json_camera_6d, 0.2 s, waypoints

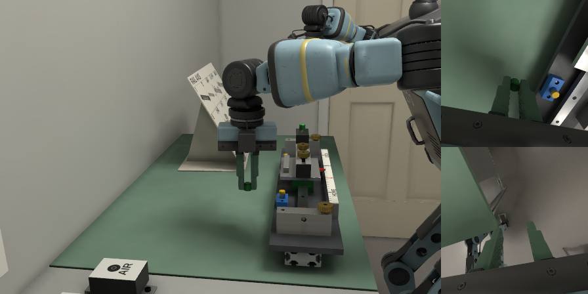R 340 -266 1570, 3 96 28, 30 -28 91, 36. L 54 72 855, 3 96 28, 100 -1 -7, 13. Base. Camera 1268, -3 -96 -28
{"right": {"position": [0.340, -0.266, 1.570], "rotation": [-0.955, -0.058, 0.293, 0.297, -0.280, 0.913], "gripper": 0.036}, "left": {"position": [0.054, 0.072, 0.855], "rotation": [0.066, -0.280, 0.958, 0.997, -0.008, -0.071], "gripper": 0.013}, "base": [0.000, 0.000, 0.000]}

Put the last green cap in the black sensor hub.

{"right": {"position": [0.340, -0.265, 1.571], "rotation": [-0.955, -0.057, 0.293, 0.297, -0.280, 0.913], "gripper": 0.036}, "left": {"position": [0.062, 0.032, 0.894], "rotation": [0.338, -0.280, 0.899, 0.941, 0.070, -0.332], "gripper": 0.000}, "base": [0.000, 0.000, 0.000]}
